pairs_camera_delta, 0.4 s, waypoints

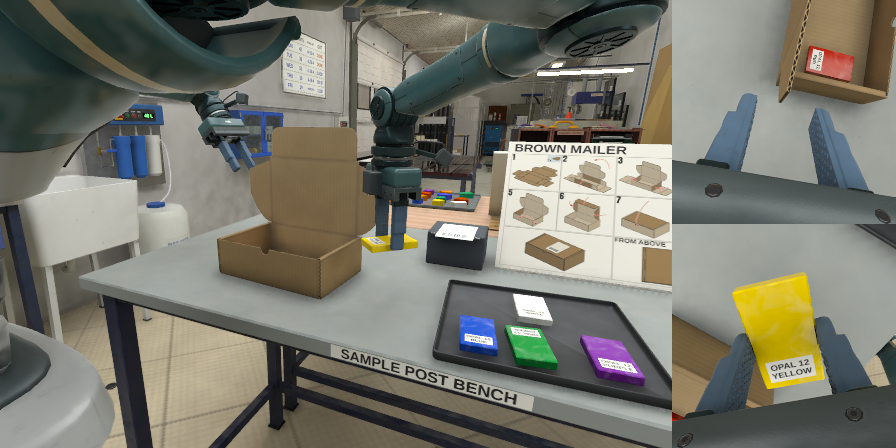R 89 23 635, -1 97 25, 31 24 -92, 47. L -224 -142 909, 49 87 -9, -50 20 -84, 42. Base. Camera 1157, 0 -97 -25

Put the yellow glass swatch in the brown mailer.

R: position x=-118 y=-29 z=+69 rotation rx=+0.1 ry=-24.2 rz=-5.8 grip=-10 | L: position x=+0 y=+1 z=+0 | base forward=+0 left=+0 turn_left=+0.0
